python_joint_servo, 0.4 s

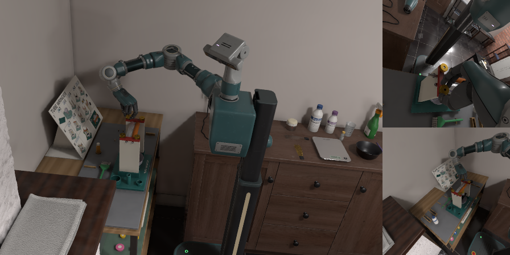R joints 105 44 -113 80 132 -103 -125, 488 -219 261, -1 -2 -100, -93 36 0, 19, tips 15 30 124, 24 63 125, 6 65 125, -10 40 61, -21 39 55. Torso joints 713. Base. Camera 206 1353 1194, -1 -85 -52, -99 -5 10
arm.servo_j([1.826, 0.771, -1.971, 1.389, 2.298, -1.791, -2.189])
arm.gripper.move(0.019)
arm.move_thumb(0.015, 0.030, 0.124)
arm.move_index(0.024, 0.063, 0.125)
arm.move_middle(0.006, 0.065, 0.125)
arm.move_ring(-0.010, 0.040, 0.061)
arm.move_little(-0.021, 0.039, 0.055)
torso.move(0.713)
base.move(0.000, 0.000, 0.000)

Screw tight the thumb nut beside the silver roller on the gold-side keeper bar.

arm.servo_j([1.908, 1.031, -2.025, 1.596, 2.379, -1.314, -1.485])
arm.gripper.move(0.004)
arm.move_thumb(0.016, 0.041, 0.121)
arm.move_index(0.023, 0.059, 0.124)
arm.move_middle(0.006, 0.059, 0.123)
arm.move_ring(-0.010, 0.040, 0.058)
arm.move_little(-0.021, 0.040, 0.053)
torso.move(0.712)
